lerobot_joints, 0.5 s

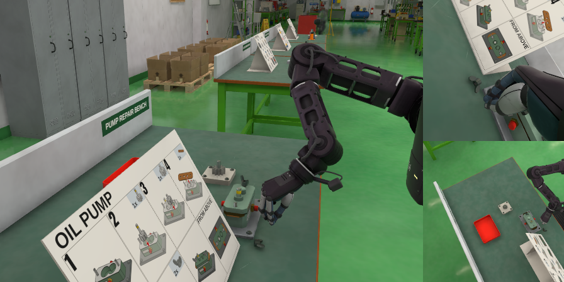R joints 109 13 -126 131 36 -66 106, 409 46 898, 15 -6 -99, 85 51 10, 0, tips 12 35 104, 20 42 105, 5 42 105, -8 34 51, -18 33 46. Torso joints 625. Base. Camera 353 841 1375, 23 -91 -34, -97 -25 1
{"j1.pos": 108.8, "j2.pos": 13.1, "j3.pos": -125.5, "j4.pos": 130.7, "j5.pos": 35.7, "j6.pos": -65.6, "j7.pos": 105.8, "grip.pos": 0, "thumb_x.pos": 12.3, "thumb_y.pos": 35.3, "thumb_z.pos": 104.4, "index_x.pos": 19.6, "index_y.pos": 41.8, "index_z.pos": 105.1, "middle_x.pos": 5.3, "middle_y.pos": 42.5, "middle_z.pos": 104.7, "ring_x.pos": -7.9, "ring_y.pos": 34.1, "ring_z.pos": 51.1, "little_x.pos": -17.6, "little_y.pos": 33.2, "little_z.pos": 46.5, "t1.pos": 624.9, "forward.pos": 0.0, "left.pos": 0.0, "turn_left.pos": 0.0}

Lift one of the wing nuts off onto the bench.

{"j1.pos": 109.4, "j2.pos": 13.2, "j3.pos": -129.8, "j4.pos": 131.4, "j5.pos": 23.3, "j6.pos": -58.4, "j7.pos": 94.7, "grip.pos": 0, "thumb_x.pos": 12.6, "thumb_y.pos": 39.7, "thumb_z.pos": 103.1, "index_x.pos": 18.8, "index_y.pos": 38.9, "index_z.pos": 104.1, "middle_x.pos": 5.2, "middle_y.pos": 40.8, "middle_z.pos": 103.7, "ring_x.pos": -8.0, "ring_y.pos": 34.7, "ring_z.pos": 50.5, "little_x.pos": -17.4, "little_y.pos": 33.7, "little_z.pos": 46.2, "t1.pos": 625.3, "forward.pos": -0.1, "left.pos": -0.1, "turn_left.pos": 0.0}
